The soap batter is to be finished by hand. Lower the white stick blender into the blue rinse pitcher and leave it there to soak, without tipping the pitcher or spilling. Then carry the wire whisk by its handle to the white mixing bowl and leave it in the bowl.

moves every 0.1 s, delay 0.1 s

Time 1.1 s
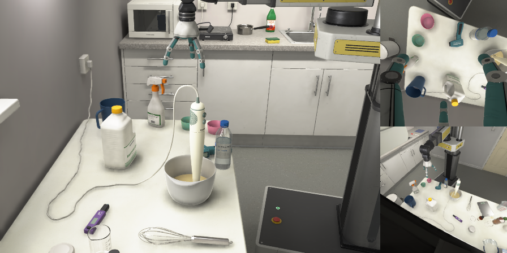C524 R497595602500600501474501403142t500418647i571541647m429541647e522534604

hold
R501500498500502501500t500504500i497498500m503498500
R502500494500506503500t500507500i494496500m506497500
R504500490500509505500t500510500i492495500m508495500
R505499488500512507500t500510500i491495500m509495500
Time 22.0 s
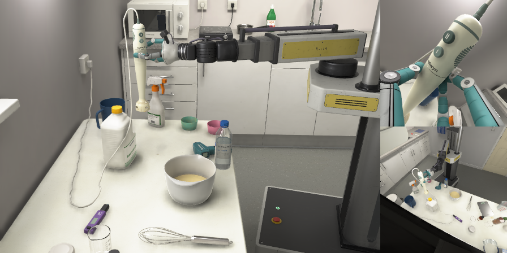C524 R457585599406507534533491594029t500450646i503505646m489504642e537581587

R465499540501507501500
R463498540501506501500
R463498539500506501500
R465498535500506500500
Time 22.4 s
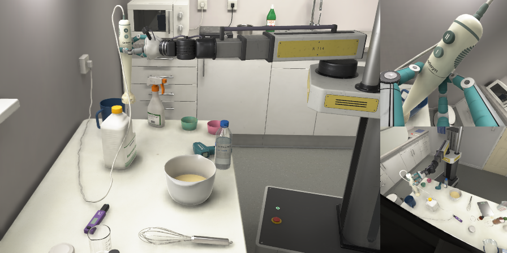C524 R439585619411506545544490589029t500450646i503505646m489504642e519581596

R468498531500505500500
R472498526500504500500t500536491i471480470m522489483
R478498521500503500500
R484498515500502500500
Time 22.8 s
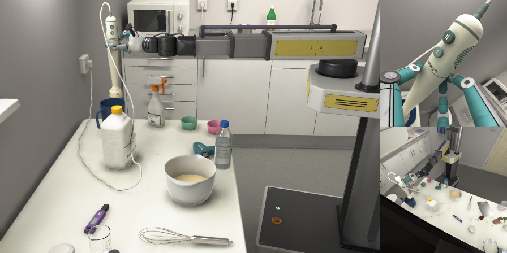C524 R425585633414505551551490586029t500450646i502505646m489505642e503581604

R489498510500502500500
R495499504
hold
hold
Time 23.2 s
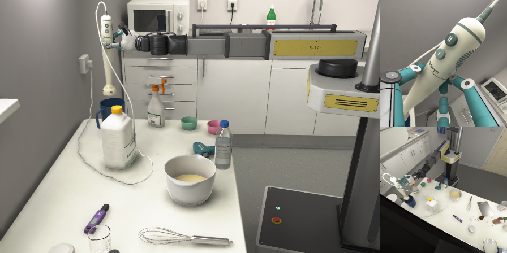C524 R419585638416505554553489584030t500452646i500507645m489506642e497581607

hold
hold
hold
R500501500
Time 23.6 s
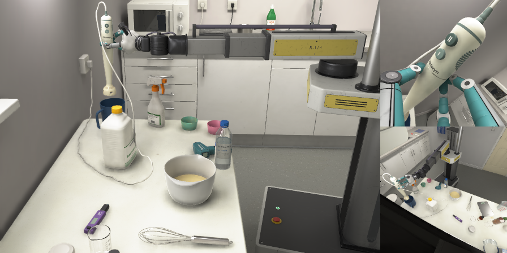C524 R419585638416505554553489584030t500452646i500507645m489506642e497581607

R500506500e500508500
R501513500e500515500
R501519500e501520500
R500523500499500501500e500521500
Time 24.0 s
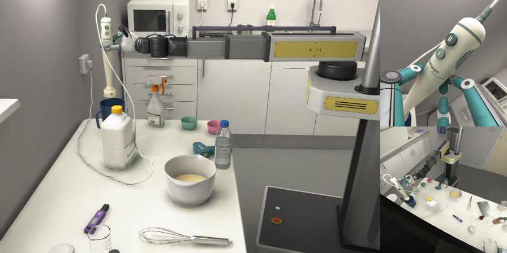C524 R419588638416505554553489584030t500452646i500507645m489506642e497584607

R500526500e500522501
R501526500e500522500
R501525500e500522500
R501524500e500522500
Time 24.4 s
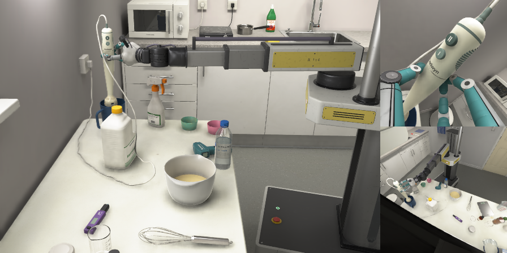C524 R419598638416506553553490584030t500452646i500507645m489506642e497594607

R500524500e500522500
R500523500e500522500
R500524500e500522500
R501523500e500522500
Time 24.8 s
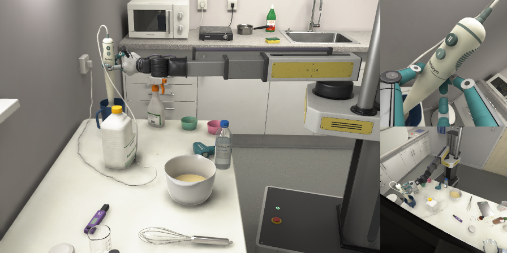C524 R419608638416507553553490584030t500452646i500507645m489506642e497604607

R501523500e501522500
R501524500e500522500
R500524500e500522500
R500523500e500522500
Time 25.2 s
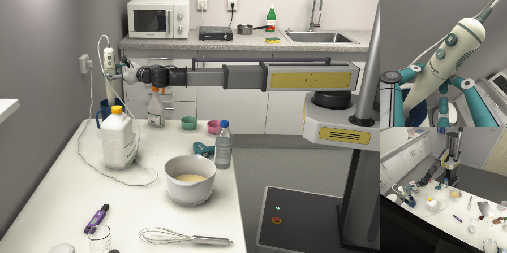C524 R419618638416507553553490584030t500452646i500507645m489506642e497614607

R501521500e500522500
R501517500e501521500
R501510500e500514500
R500503500e500505500
